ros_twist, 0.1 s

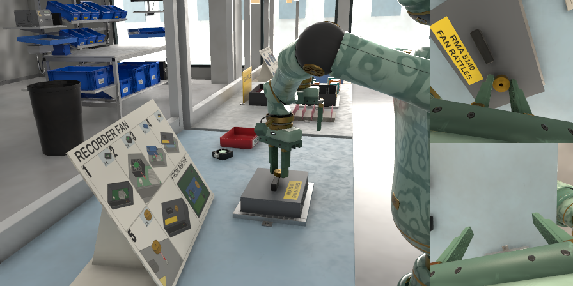R 379 -278 1005, -1 0 -100, -99 16 1, 110. L 439 -37 948, 0 0 -100, 69 -72 0, 29. Camera 449 990 1350, 14 -94 -30, -99 -14 -3

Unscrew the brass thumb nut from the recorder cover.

right_twist: {linear: {x: 0.000, y: 0.000, z: 0.000}, angular: {x: 0.00, y: 0.00, z: 0.00}}
right_gripper: {position: 0.110}
left_twist: {linear: {x: -0.001, y: 0.000, z: 0.000}, angular: {x: 0.02, y: -0.07, z: -1.62}}
left_gripper: {position: 0.040}
